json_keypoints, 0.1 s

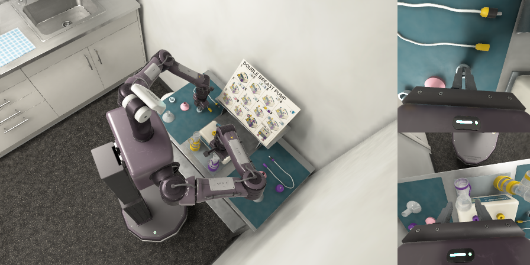R 403 -71 191, 1 -1 -100, -20 98 -1, 53. L 509 318 34, 0 0 -100, 19 -98 0, 7. Base. Camera -14 -451 1553, 26 36 -90, 89 -45 7
{"right": {"points": [401.9, -69.6, 310.7, 410.1, -106.4, 191.0, 395.3, -34.7, 190.4]}, "left": {"points": [509.1, 317.7, 153.7, 511.6, 304.7, 33.7, 506.6, 330.9, 33.7]}, "base": [0.0, 0.0, 0.000]}

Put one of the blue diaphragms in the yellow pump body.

{"right": {"points": [402.7, -69.2, 313.1, 410.7, -106.0, 193.4, 395.8, -34.3, 192.7]}, "left": {"points": [508.9, 317.1, 155.5, 511.5, 303.9, 35.5, 506.3, 330.7, 35.5]}}
